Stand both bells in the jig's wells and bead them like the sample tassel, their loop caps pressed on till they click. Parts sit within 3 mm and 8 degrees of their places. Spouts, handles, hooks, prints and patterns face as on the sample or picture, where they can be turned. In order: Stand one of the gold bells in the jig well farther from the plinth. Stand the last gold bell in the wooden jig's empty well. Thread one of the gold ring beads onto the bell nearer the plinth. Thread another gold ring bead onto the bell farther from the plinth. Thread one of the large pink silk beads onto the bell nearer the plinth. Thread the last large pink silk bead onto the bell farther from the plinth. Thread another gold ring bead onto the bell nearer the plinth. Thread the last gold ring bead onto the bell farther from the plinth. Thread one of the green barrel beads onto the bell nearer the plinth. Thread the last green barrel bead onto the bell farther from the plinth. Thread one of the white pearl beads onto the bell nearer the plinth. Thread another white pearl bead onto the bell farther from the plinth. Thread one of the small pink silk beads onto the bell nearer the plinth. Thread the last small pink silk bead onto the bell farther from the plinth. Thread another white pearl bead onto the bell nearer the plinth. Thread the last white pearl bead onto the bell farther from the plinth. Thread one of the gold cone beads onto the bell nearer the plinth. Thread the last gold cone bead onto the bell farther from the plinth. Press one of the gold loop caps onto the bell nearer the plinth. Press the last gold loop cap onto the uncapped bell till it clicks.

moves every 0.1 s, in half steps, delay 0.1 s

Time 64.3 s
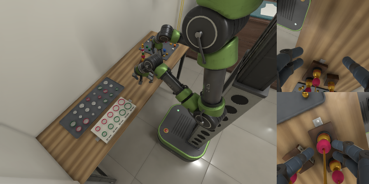C555 R521679454500600500560500420032t500475645i512524647m488525647e613645425 L495673394506596527403500524071t500545645i512457646m488457647e565640313

Rt500476504i500523504m500523504
Rt500463502i500536502m500539502
Rt500462499i500542498m500540498
Rt500471496m500529496
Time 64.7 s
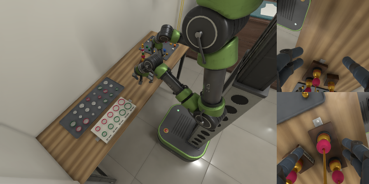C555 R521679454500600500560500420087t500447649i512550651m488552651e613645425 L495673394506596527403500524071t500545645i512457646m488457647e565640313

hold
Ri500506498
Rm500502499
R502496500t500504500i500497500m500497500
R502480500t500512500i500489500m500489500
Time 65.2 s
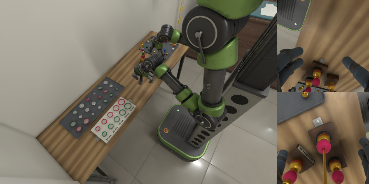C555 R521679454500600500560500420126t500426646i512573647m488573647e613645425 L495673394506596527403500524071t500545645i512457646m488457647e565640313

R502458500i500489500m500489500
R500422498t500511499i500490499m500490499
R502394500t500510499i500490499m500490499
R507376507500504500500t500511500i500489500m500490500
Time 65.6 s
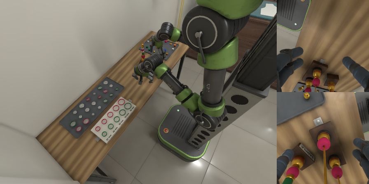C555 R521674454500600500560500420107t500438646i512562647m488561647e612645426 L495673394506596527403500524071t500545645i512457646m488457647e565640313

R515378523500506500500t500512500i500488500m500489500
R532414552500514500500t500513498i500488499m500488500
R550462579500520498500t500512494i500488495m500489496
R561508597500530498500t500513488i500488490m500488491
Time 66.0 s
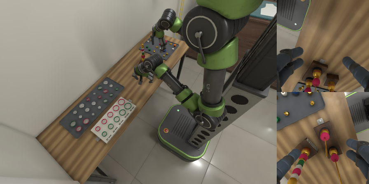C555 R522657457500600500557500418079t500452645i512548647m488549647e605645427 L495673394506596527403500524071t500545645i512457646m488457647e565640313

R565538602500538498500t500512486i500487485m500487484
R564556604500542500500t500511489i500489488m500489487
R564564604502542500500t500510494i500490493m500490492
R564570604502542500500t500510498i500490498m500490498
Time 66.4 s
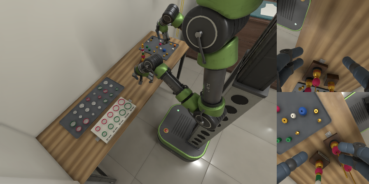C555 R532660472500600499542499409047t500468631i512531633m488532633e608645426 L495673394506596527403500524071t500545645i512457646m488457647e565640313

R564572604502540500500t500505500i500495500m500495500
R564574604502540500500t500505500i500495500m500495500
R564574604502540500500t500501500i500499500m500499500
R564574604502540500500t500504498i500497499m500497499
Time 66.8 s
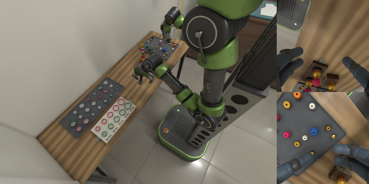C555 R541671488500600499522499402031t500476629i512523631m488524631e611645424 L495673394506596527403500524071t500545645i512457646m488457647e565640313

R564574604502540498500t500502500i500497500m500497500
R562572603502538498500t500503499i500497499m500497499
R561570599502536498500t500506497i500495498m500495498
R551558583502530500500t500501500i500499500m500499500
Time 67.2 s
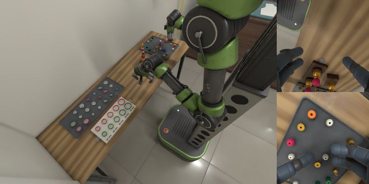C555 R551682503500600499500499400024t500479629i512520630m488521630e609645425 L495673394506596527403500524071t500545645i512457646m488457647e565640313

R540544563502524500500t500498502i500501501
R524526538
R513512520t500498501
hold
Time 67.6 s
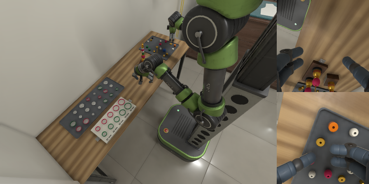C555 R558690515500600499486499401023t500479629i512520630m488520630e606645429 L495673395506596527403500524071t500545645i512457646m488457647e565640313

hold
hold
hold
R502516498
R502534498500502500500
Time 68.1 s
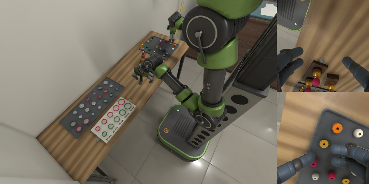C555 R558691516500600500485500401024t500479629i512520631m488520630e606645429 L495673394506596527403500524071t500545645i512457646m488457647e565640313

R502550498
R502556498
R500550498
R500540498
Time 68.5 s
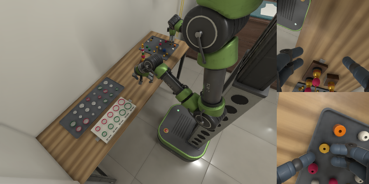C555 R558697516500600500484500401024t500479629i512520631m488520630e606645429 L495673394506596527403500524071t500545645i512457646m488457647e565640313

R500524498
R502512498
Rt500499501
Rt500503501i500496500m500496500
